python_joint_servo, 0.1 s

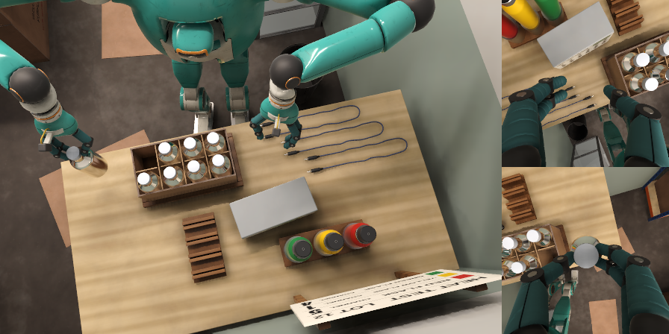R joints 114 93 -88 122 -86 74 -35, 460 -295 285, 35 0 -94, -1 -100 0, 26, tips 0 -22 145, 12 22 147, -12 20 147. L joints 108 84 -78 130 -88 76 -32, 425 210 267, 33 -6 -94, -23 -97 -1, 54, tips 0 36 145, 12 -35 147, -12 -35 146. Torso joints 464. Base. Camera 713 145 1238, -21 0 -98, 1 100 0
right.servo_j([1.995, 1.618, -1.534, 2.129, -1.506, 1.299, -0.613])
right.gripper.move(0.026)
right.move_thumb(0.000, -0.022, 0.145)
right.move_index(0.012, 0.022, 0.147)
right.move_middle(-0.012, 0.020, 0.147)
left.servo_j([1.887, 1.474, -1.367, 2.276, -1.538, 1.318, -0.550])
left.gripper.move(0.054)
left.move_thumb(0.000, 0.036, 0.145)
left.move_index(0.012, -0.035, 0.147)
left.move_middle(-0.012, -0.035, 0.146)
torso.move(0.464)
base.move(0.000, 0.000, 0.000)

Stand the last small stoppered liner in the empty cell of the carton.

right.servo_j([2.069, 1.535, -1.538, 2.156, -1.460, 1.318, -0.576])
right.gripper.move(0.011)
right.move_thumb(0.000, -0.009, 0.141)
right.move_index(0.012, 0.011, 0.144)
right.move_middle(-0.012, 0.011, 0.143)
left.servo_j([1.885, 1.473, -1.368, 2.275, -1.539, 1.317, -0.550])
left.gripper.move(0.055)
left.move_index(0.012, -0.036, 0.147)
